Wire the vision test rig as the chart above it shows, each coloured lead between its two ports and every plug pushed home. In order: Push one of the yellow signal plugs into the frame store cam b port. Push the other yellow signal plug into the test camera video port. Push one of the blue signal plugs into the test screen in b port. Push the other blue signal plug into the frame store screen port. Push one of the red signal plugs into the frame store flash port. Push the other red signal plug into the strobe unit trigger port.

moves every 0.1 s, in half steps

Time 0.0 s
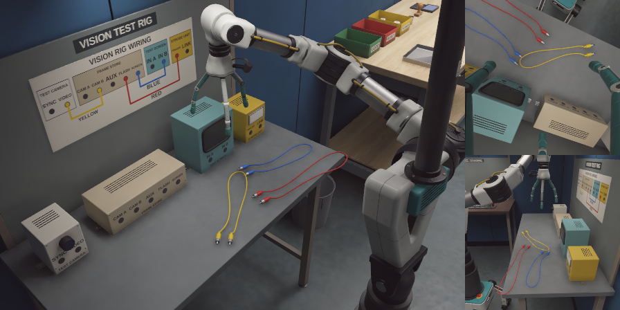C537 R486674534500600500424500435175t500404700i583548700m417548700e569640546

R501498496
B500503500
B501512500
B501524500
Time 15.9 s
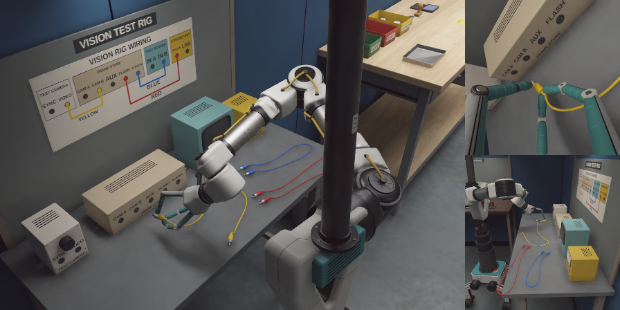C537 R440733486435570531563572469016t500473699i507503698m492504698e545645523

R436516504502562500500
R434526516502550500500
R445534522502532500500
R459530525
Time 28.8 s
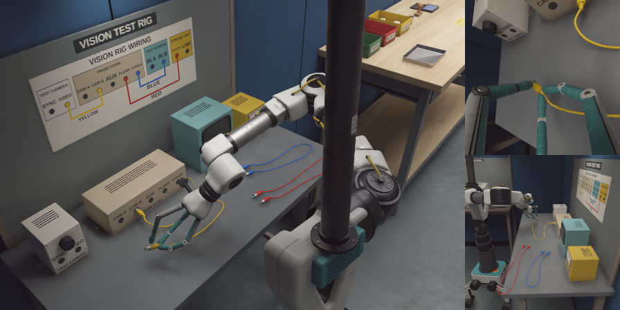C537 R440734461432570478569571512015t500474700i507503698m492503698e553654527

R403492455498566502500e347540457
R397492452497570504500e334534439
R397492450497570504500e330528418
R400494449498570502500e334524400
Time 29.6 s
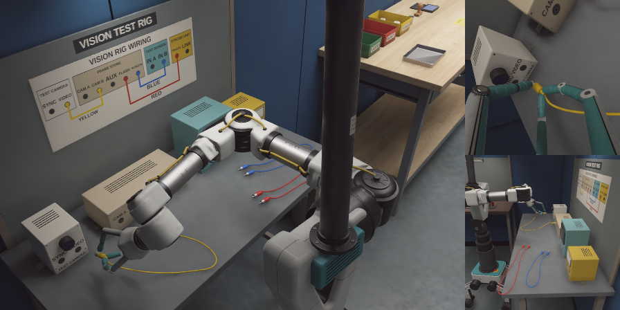C537 R405733449435569531555571456015t500474700i507503698m492503698e498665496

R425536508500530502500
R450534519
R474524518
hold
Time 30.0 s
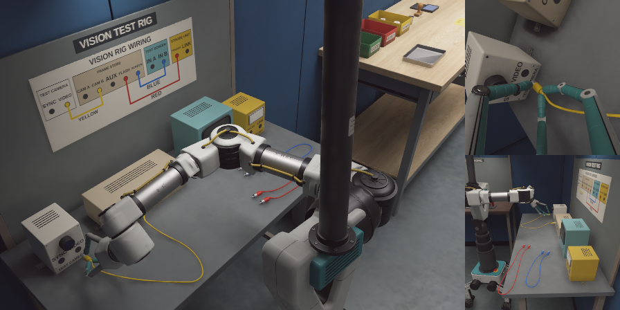C537 R392739452442569542546571446015t500474700i507503698m492503698e492670488

hold
hold
R493498503503504505500
R486498508505510505500
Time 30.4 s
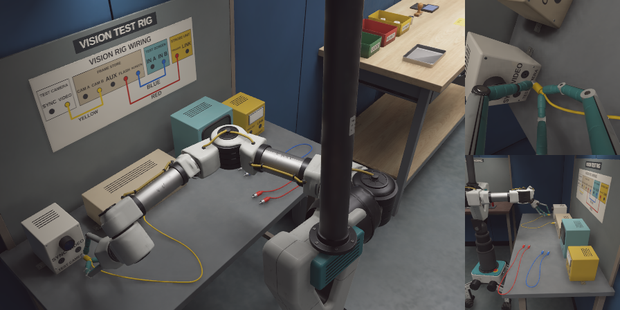C537 R392740453441569543545572447015t500474700i507503698m492503698e492670488

R482498511505512505500
R483498513505508505500
R487498514
R490496510502496502500
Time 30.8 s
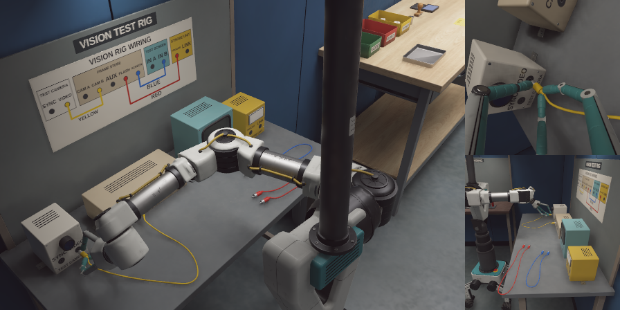C537 R389740455442566547540574446015t500474700i507503698m492503698e490671485

R492494511500492500500
R494492511500490500500
R494494509500492500500
hold
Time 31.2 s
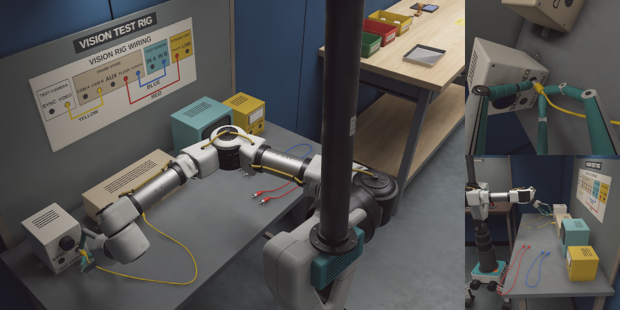C537 R388739457439566544543574448016t500474700i507505698m493505698e492670487

hold
hold
R492500509
R487498514
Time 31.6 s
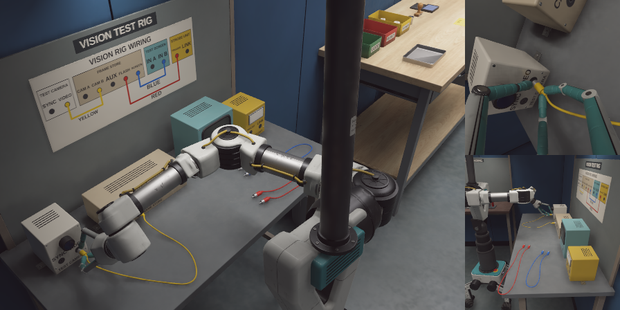C537 R388739457439566544543574448016t500474700i507505698m493505698e492670488

R485498517
R482496519
R484494519
R484494521
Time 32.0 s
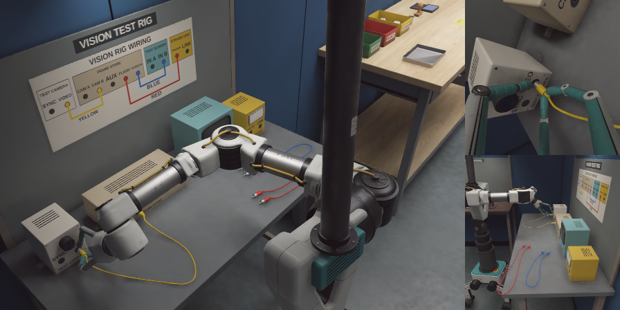C537 R386739458439566543543574448020t500474700i507510698m492508698e492670488

hold
R490498512
R498504502
R504510491
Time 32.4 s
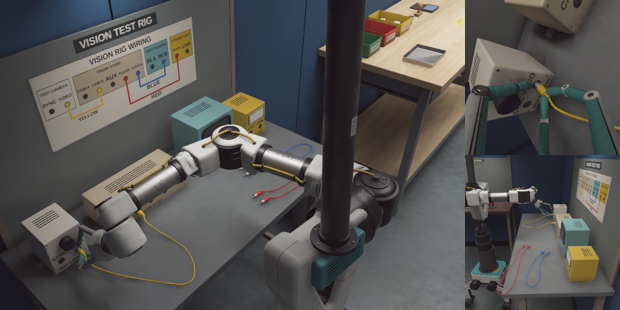C537 R386738459439566543544574448021t500474700i507510698m492509698e492670488

R504510491
Ri483495494m518495494
R501502496
hold
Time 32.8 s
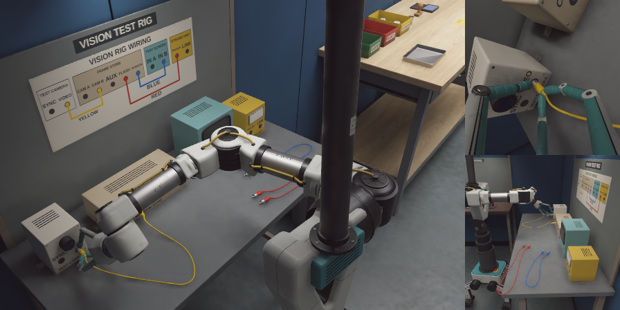C537 R386739458439566544543574448016t500474700i507505698m493504698e492671487

hold
Ri510506500m490506500
Ri512507499m488507499
Ri512507499m488507499
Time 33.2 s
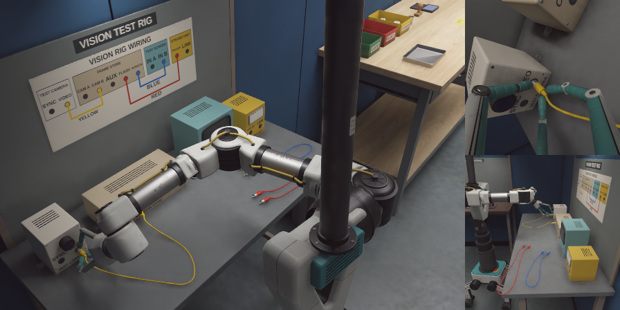C537 R386740458439566544543574448026t500474700i514510698m486508697e492671487

Ri504502501m496502501
Ri497497502m503499502
Ri495496502m505497502
Ri496497501m504498501
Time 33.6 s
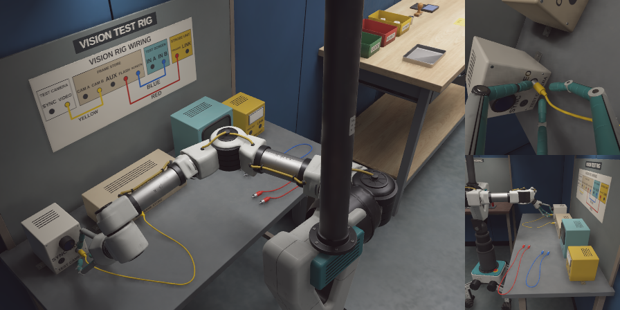C537 R386740458439566544543574449029t500474700i516510699m484509699e492671487

hold
Ri499499500
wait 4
R500498500
hold
hold
hold
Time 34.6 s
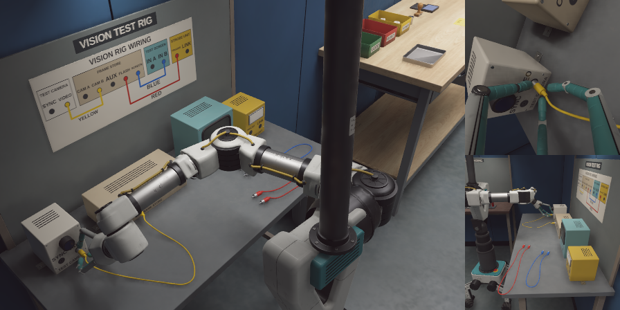C537 R386740458439566544543574449026t500474700i514508699m486508699e492671487

R522470482
R542446469500498500500
R568432482502490500500
R585442516502482498500e559454574
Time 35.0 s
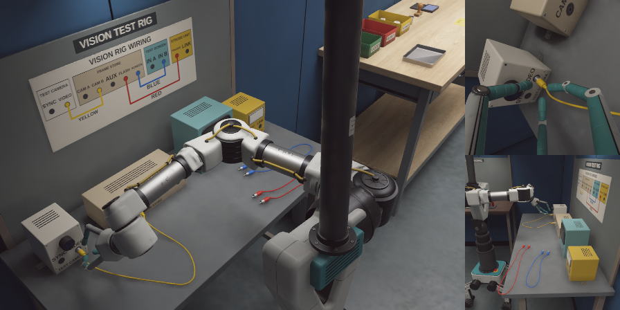C537 R394731455437565542544575451026t500474700i514508699m486508699e494667490

R597464561503474496500e598460610
R603484590501468496500e633472628
R604500607501464496500e657484629
R605506611503462496500e673490618
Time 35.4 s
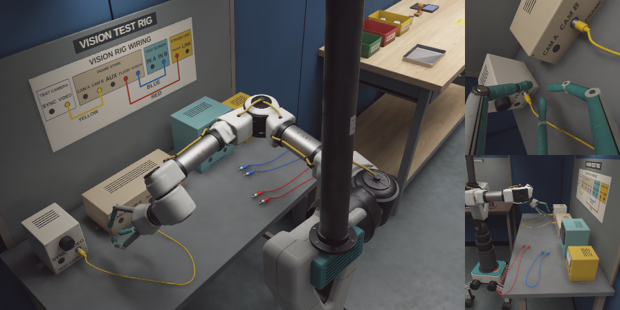C537 R411729470431566530554574461026t500474700i514508699m486508699e514660511

R603508611503462496500e685492601
R602508610503462496500e692492583
R600506610503462496500e696490563
R600506606503462496500e694488542
